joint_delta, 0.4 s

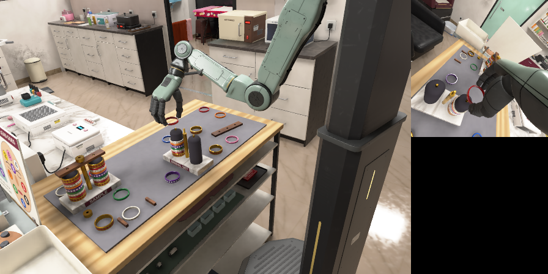R joints -20 15 101 38 -104 -65, 481 282 205, 1 1 -100, -16 99 1, 54, tips 20 16 149, 27 90 150, 6 88 150, -16 82 146. Torso joints 803. Base. Camera -454 750 723, 71 -48 -51, -59 -80 -7

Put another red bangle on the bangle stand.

R510499480509479450485t500504500i500498500m500498499r500501500 B500500500
